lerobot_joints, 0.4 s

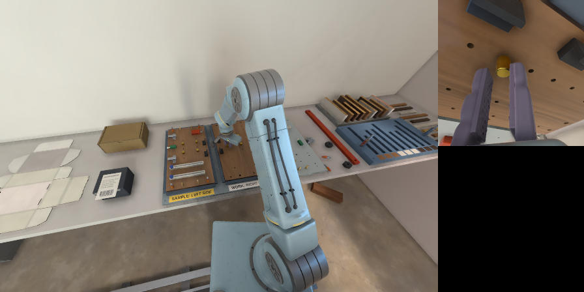R joints -23 40 -4 103 -16 37 48, 566 158 39, 11 -7 -99, 54 84 0, 17. Torso joints 488. Base. Head 2 49. Camera 18 186 656, 65 2 -76, 3 -100 0
{"j1.pos": -22.7, "j2.pos": 40.3, "j3.pos": -4.3, "j4.pos": 103.4, "j5.pos": -15.9, "j6.pos": 37.0, "j7.pos": 48.3, "grip.pos": 24, "t1.pos": 487.9, "forward.pos": 0.0, "left.pos": 0.0, "turn_left.pos": 0.0, "pan.pos": 1.5, "tilt.pos": 49.4}

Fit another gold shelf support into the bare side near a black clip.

{"j1.pos": -15.5, "j2.pos": 40.7, "j3.pos": 1.6, "j4.pos": 101.3, "j5.pos": -13.4, "j6.pos": 44.1, "j7.pos": 39.7, "grip.pos": 1, "t1.pos": 487.9, "forward.pos": 0.0, "left.pos": -0.1, "turn_left.pos": 0.0, "pan.pos": 1.4, "tilt.pos": 49.4}
